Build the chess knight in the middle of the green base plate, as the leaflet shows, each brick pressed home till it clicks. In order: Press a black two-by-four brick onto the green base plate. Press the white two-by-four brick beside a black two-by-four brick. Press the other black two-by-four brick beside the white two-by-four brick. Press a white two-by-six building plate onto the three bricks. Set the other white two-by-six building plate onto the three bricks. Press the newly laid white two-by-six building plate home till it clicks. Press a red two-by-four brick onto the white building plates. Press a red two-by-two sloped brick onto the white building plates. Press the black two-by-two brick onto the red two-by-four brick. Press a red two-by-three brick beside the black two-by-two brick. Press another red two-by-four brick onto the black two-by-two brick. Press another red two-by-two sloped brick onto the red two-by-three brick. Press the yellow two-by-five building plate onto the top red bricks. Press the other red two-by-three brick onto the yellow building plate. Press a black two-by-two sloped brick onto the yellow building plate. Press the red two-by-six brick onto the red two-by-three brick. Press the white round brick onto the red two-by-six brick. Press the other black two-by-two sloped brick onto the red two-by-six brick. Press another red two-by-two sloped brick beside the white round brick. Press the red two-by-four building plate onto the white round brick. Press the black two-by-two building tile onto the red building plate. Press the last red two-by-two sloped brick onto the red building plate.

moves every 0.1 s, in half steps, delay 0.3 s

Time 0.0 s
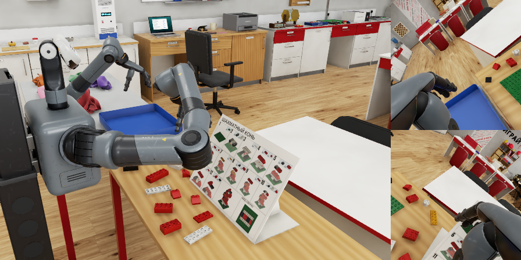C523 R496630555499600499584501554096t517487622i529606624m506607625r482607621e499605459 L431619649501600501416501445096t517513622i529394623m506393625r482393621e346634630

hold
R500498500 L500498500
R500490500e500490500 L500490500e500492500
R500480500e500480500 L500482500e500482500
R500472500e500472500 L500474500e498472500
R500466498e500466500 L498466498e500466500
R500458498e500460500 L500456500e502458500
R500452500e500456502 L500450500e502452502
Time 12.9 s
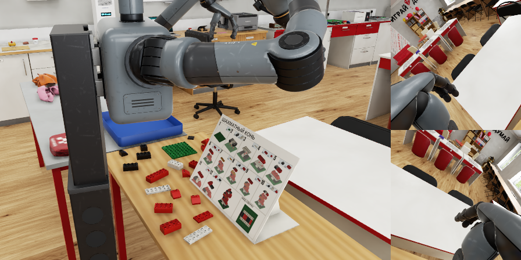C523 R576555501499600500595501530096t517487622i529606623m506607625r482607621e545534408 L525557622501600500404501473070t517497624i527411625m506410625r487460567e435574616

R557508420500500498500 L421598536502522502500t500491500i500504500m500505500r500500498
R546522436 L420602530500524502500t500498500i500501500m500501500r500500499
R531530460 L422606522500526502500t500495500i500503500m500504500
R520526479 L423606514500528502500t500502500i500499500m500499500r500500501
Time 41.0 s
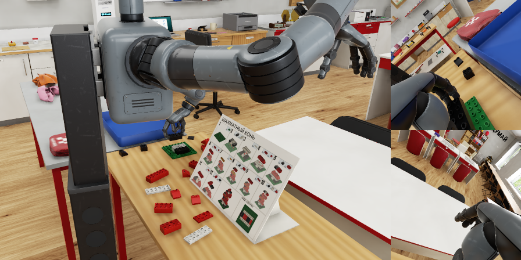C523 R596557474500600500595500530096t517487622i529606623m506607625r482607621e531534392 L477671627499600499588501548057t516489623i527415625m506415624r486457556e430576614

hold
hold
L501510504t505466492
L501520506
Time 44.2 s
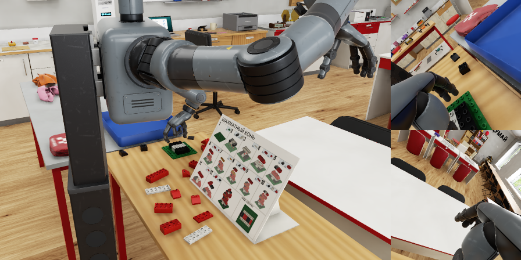C523 R596557474500600500595500530096t517487622i529606623m506607625r482607621e531534392 L478674628501600500587499549082t517501623i528403624m506403624r487460562e431578614

hold
Lt500501500i500498500m500506500
Lt500504500i501495500m500526493
Lt500508499i501492500m500546471
Lt500509498i501493499m500542456
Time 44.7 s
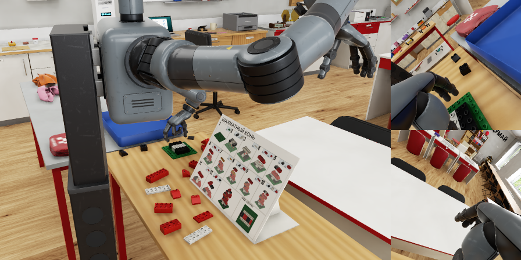C523 R596557474500600500595500530096t517487622i529606623m506607625r482607621e531534392 L478674628501600500587499549081t517502623i528405624m506405624r487460567e431578614

Lt500507499i500496499m500523461
hold
Lm500501493
hold
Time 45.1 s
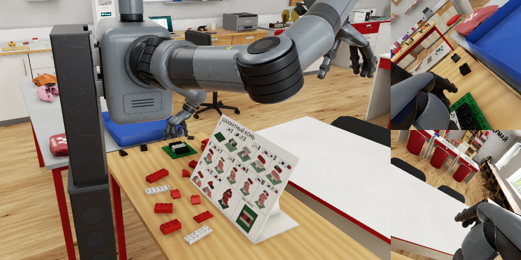C523 R596557474500600500595500530096t517487622i529606623m506607625r482607621e531534392 L478674628501600500587499549069t517510622i529397624m506454588r487460567e431578614

L500498498t500496501i500501500
L499490492500498500500t500491502i499506500
L499482484500494500500t500486502i499509500
L497476465500484500500t500488501i499508499
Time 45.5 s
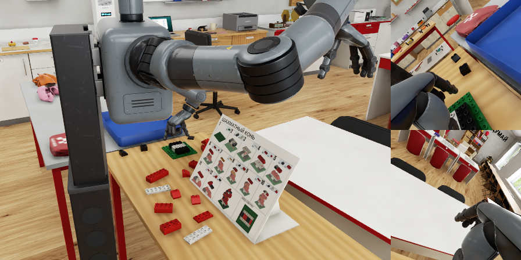C523 R596557474500600500595500530096t517487622i529606623m506607625r482607621e531534392 L478673628501600500587499549068t517512622i528400625m506456575r487460567e431578614

L499474443500472500500i499508493
L502476421500460502500i499510488
L505482402500450502500t500498495i500511485e463502488
L510490386500444500500t500493490i499510490
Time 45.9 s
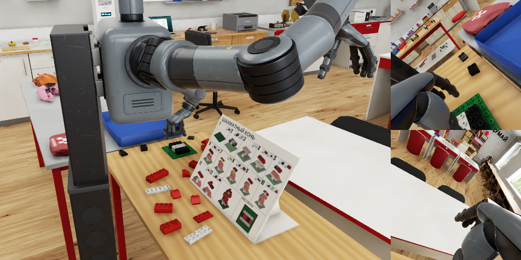C523 R596557474500600500595500530096t517487622i529606623m506607625r482607621e531534392 L477669623501600500583499556048t517498626i527410625m506456575r487460567e429576614

L511498378498440500500t500489484i499510495
L509504376498438500500t500489487i499510499
L507510378498436500500t500490493i500505500
L501516377498434500500t500490498i500504500
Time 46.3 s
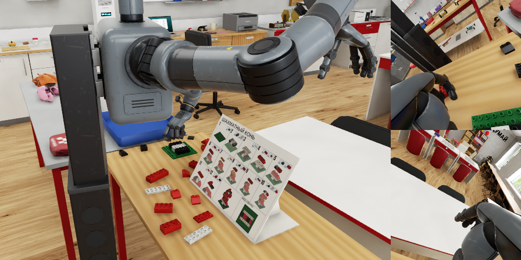C523 R596557474500600500595500530096t517487622i529606623m506607625r482607621e531535392 L479666597500600501551499586031t517489615i526426609m506456575r487460567e419576611

L493520375500434500500t500495500
L483524378500434500500t500498500
L476524381500434498500t500498500e421520421
L472522394500438498500t500497500e420518406
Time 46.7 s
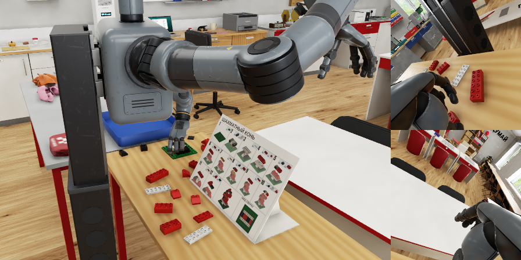C523 R596557474500600500595500530096t517487622i529606623m506607625r482607621e531535392 L479670571499600501506500600016t517477608i526433609m506456575r487460567e408579603

L468522408500444498500t500500499i500502499e423510399
L467520426500454498500t500497499i500504499m500500498r500500498e432502402
L471518443500462498500t500500499i500501500m500500499r500500501
L476520460500474500500t500497500i500501500m500500499r500500499
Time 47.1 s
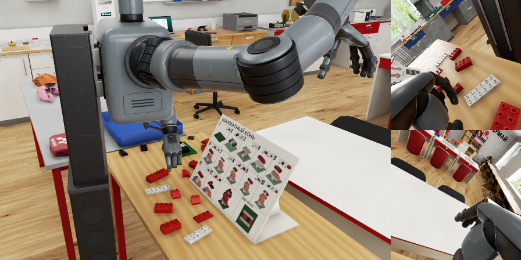C523 R595557474500600500595500530096t517487622i529606623m506607625r482607621e531534392 L473675548499600500461500592014t517475608i526434609m506456575r487460567e391583584

L484518475502484500500t500499501i500498501m500500501r500500501
L490512486
L497504495500498498500i500498500
Li500499500
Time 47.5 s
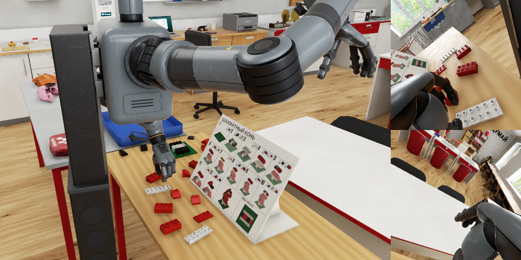C523 R596557474500600500595500530096t517487622i529606623m506607625r482607621e531534392 L468679538499600500442500582011t517473607i526436609m506456574r487460566e383583569

hold
L500502500
L494510499
L490518496
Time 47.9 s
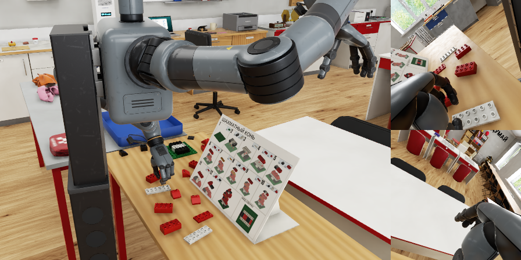C523 R596557474500600500595500530096t517487622i529606623m506607625r482607621e531534392 L468679538500600500442500581012t517473608i526434609m506456575r487460567e383582568

L489530494
L491536494
L494530497
L498520500
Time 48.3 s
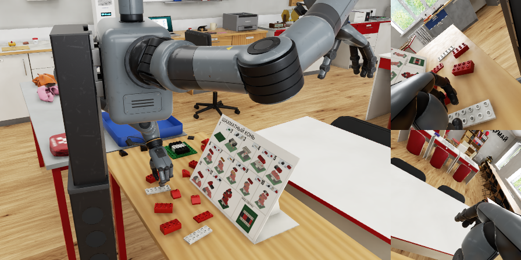C523 R596557474500600500595500530096t517487622i529606623m506607625r482607621e531534392 L466683537500600500442500581012t517473608i526434609m506456575r487460567e383583568

L500510500
hold
hold
Lt500497500i500503500
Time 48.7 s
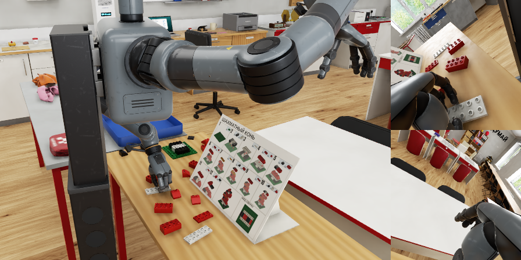C523 R596557474500600500595500530096t517487622i529606623m506607625r482607621e531534392 L466688537500600500442500581012t517473608i526434609m506456575r487460567e385586568

Lt500495500i500505500
Li500505500
Li500505500
Lt500502499i500501499
L498502500t501499498i500503498m500500498r500500498
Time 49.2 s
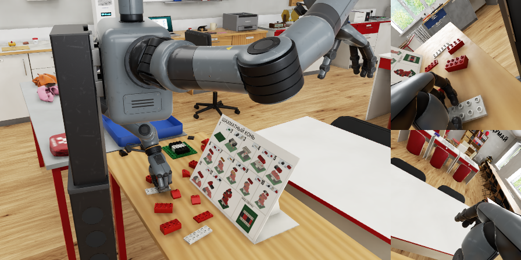C523 R596557474500600500595500530096t517487622i529606623m506607625r482607621e531534392 L466688537500600500442500581007t517470608i525438609m506456575r487460567e385586568

L498500500t501498498i500503498m500500497r500500497
L500486500t501496499i500504499m500500497
L502474502m500500497r500500497e490488496
L506464515500506500500m500500497r500500497e498484516
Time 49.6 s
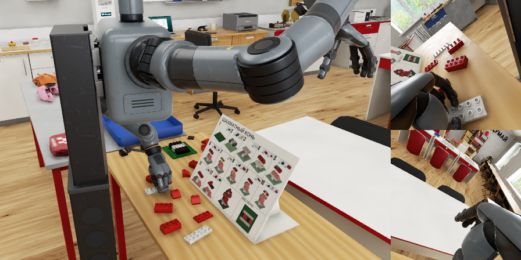C523 R596557474500600500595500530096t517487622i529606623m506607625r482607621e531534392 L465688537500600500442500581007t517471607i525439609m506456573r487460565e385585568

L511458532500516500500t501495498i500505498m500500497r500500497e509482548
L520458556500528500500m500500497r500500497
L526462579500538500500
L529466598498546502500m500500497r500499498e566472618
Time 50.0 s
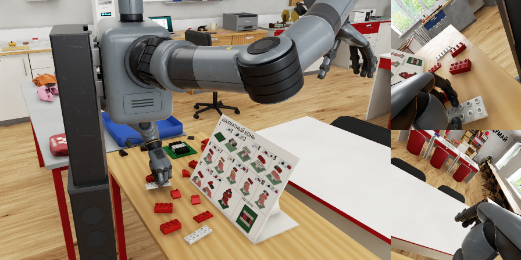C523 R595557474500600500595500530096t517487622i529606623m506607625r482607621e531534392 L466680540500600500446500584007t517471608i525439609m506456569r487460561e384582572

L531468610498552502500e574472607
L532474618500556500500e577476589
L531478624500560500500e578484571
L526484630498562502500e576494555
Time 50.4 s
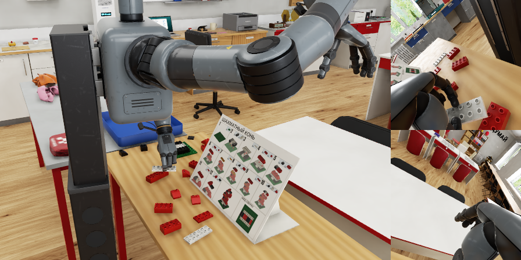C523 R596557474500600500595500530096t517487622i529606623m506607625r482607621e531534392 L471674557500600500471500596007t517471608i525439609m506456566r487459559e393578591

L521490633498564502500
L517496634500564500500
L510504627500562500500
L502512614500556502500
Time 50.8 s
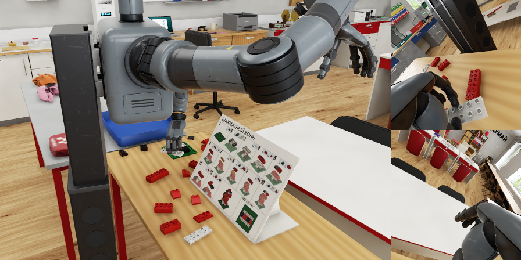C523 R596557474500600500595500530096t517487622i529606623m506607625r482607621e531534392 L478669587500600500522500598007t516471608i525439609m506456566r487459559e413574609

L499520597502550502500
L495528570502538500500
L495532542502526500500
L495530519502514500500
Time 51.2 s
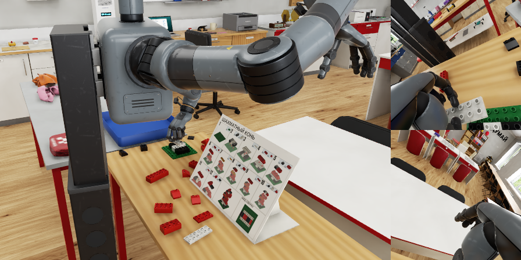C523 R596557474500600500595500530096t517487622i529606623m506607625r482607621e531534392 L479671612500600499560500580007t516471608i525439609m506456566r487459559e425576613

L497522506
L498512500
hold
L500502500
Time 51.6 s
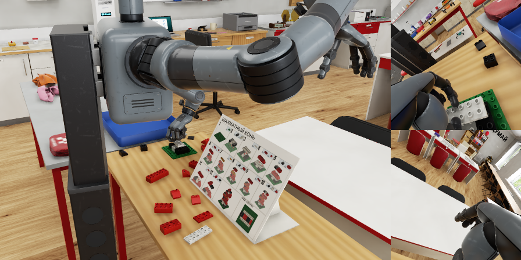C523 R596557474500600500595500530096t517487622i529606623m506607625r482607621e531534392 L479676618500600500569500572007t516471608i525439609m506456566r487459559e429580612

hold
L500500500
hold
L498502500
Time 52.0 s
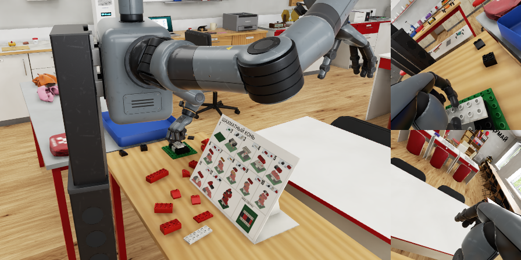C523 R596557474500600500595500530096t517487622i529606623m506607625r482607621e531534392 L479677618500600500569500572007t516471608i525439609m506456566r487459559e429580612

L498508500498498502500
L498510500496496501500
L498510500
L500510498
L500510500
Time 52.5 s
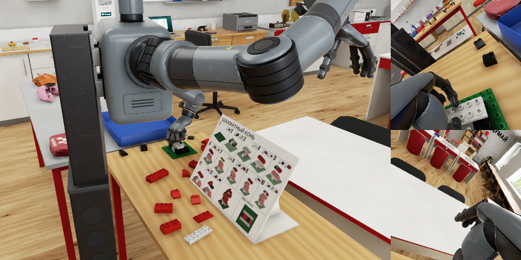C523 R596557474500600500595500530096t517487622i529606623m506607625r482607621e531534392 L478678618499600499568501573007t516471608i525439609m506456566r487459559e430581611

L500512500
L502518500
L502524502
L502530502
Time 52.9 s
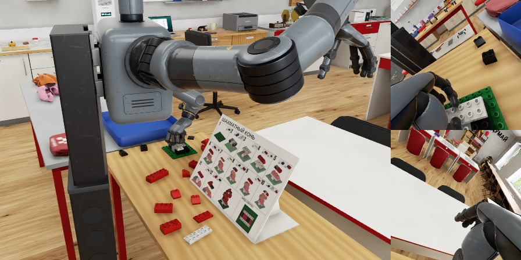C523 R596557474500600500595500530096t517487622i529606623m506607625r482607621e531534392 L478680618499600498568502574007t516471607i525439609m506456566r487459559e431583611

L502532502
L502534502
L502532502
hold
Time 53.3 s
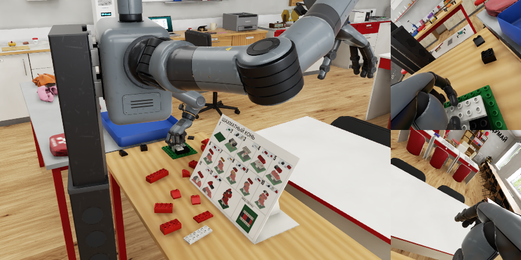C523 R595557473500600500595500530096t517487622i529606623m506607625r482607621e531534392 L479682618499600499568501574007t516470606i525438608m506456566r487459559e432584610

hold
hold
L498516500t501498501i500505500r500499499
L496500497t500499500i500502500r500499500
L498488498t500500499i500499500r500501500
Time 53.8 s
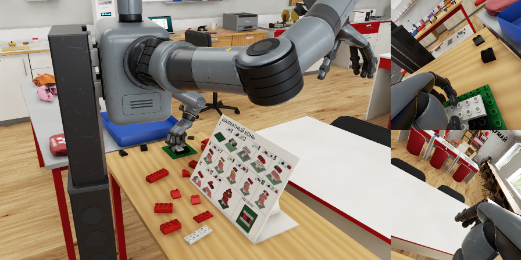C523 R595557473500600500595500530096t517487622i529606623m506607625r482607621e531534392 L479682618499600500568501574007t517470605i525437607m506456566r487459559e432584610

L498474498t500501499i500498499r500501501
L501456496
L503448492t500502501i500498500m500500502r500500502
L515442484500496500500i500498501m500500505r500501505
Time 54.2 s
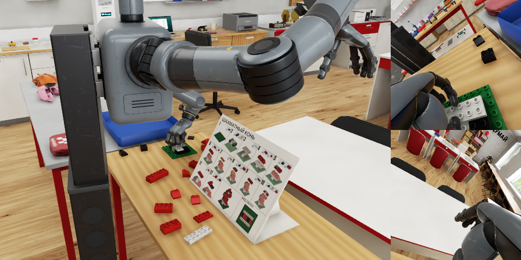C523 R596557475500600500595500530096t517487622i529606623m506607625r482607621e531535392 L479680618499600498568502574007t516470606i525437608m506456566r487459558e430582611

L528438476500494500500t501502501m500500506r500501506
L540426466500490500500t501501501i500499501m500500506
L548414453500488502500t501501501m500500504r500500503
L558406442500486502500m500500503
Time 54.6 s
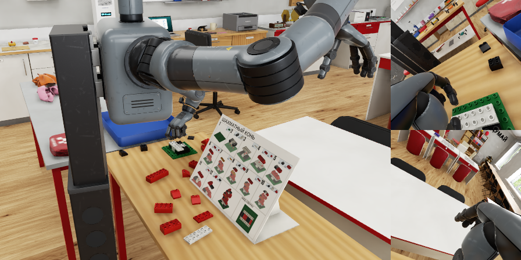C523 R595557474500600500595500530096t517487622i529606623m506607625r482607621e531534392 L481668615500600499566501575010t516472606i526435608m506456569r487460562e427575614

L563404437500484500500
L565406435498482500500
L566410431498480500500
L568414428498480500500
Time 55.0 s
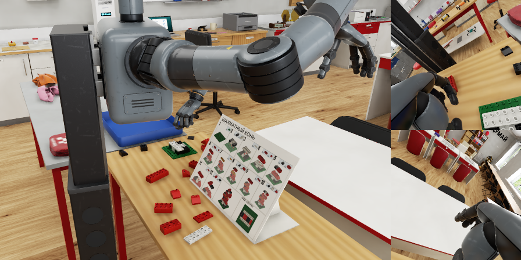C523 R596557474500600500595500530096t517487622i529606623m506607625r482607621e531534392 L492650604500600500559500581011t517473607i526434609m506456574r487460566e429570616

L569418424498480502500
L572422418498478502500
L570428414500478500500
L571436410500476500500
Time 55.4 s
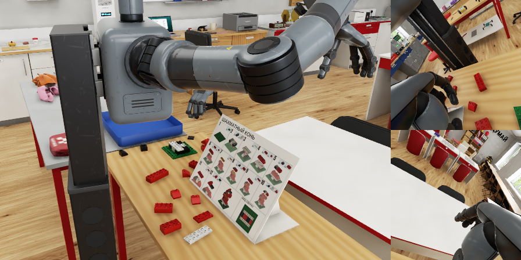C523 R596557474500600500595500530096t517487622i529606623m506607625r482607621e531534392 L506630589500600500547500588012t517473607i526434609m506456575r487460566e436571617

L570442404498476500500
L569452397498474498500
L566464393500474498500
L563480386500472500500
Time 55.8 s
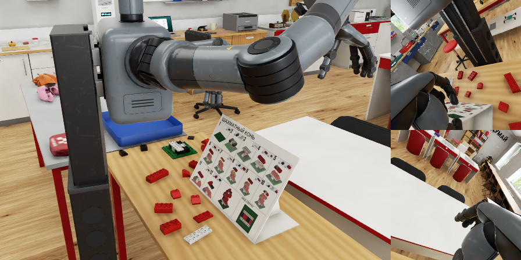C523 R596557474500600500595500530096t517487622i529606623m506607625r482607621e531534392 L521615570499600500531500595012t517473607i526434609m506456575r487460566e451576616

L557496381498472500500
L546514378498470498500
L533532380500468498500
L519552381500468498500
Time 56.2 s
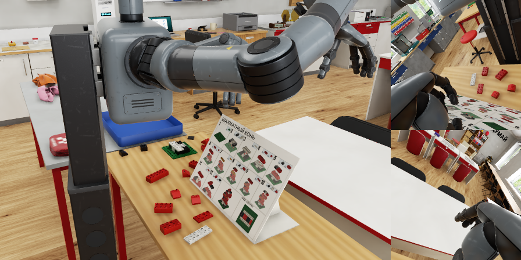C523 R596557474500600500595500530096t517487622i529606623m506607625r482607621e531534392 L535609547499600500512500599012t517473607i526434609m506456575r487460566e468581610

L506566386499468496500
L491580393499466496500
L477588401498464498500
L465592412500464498500
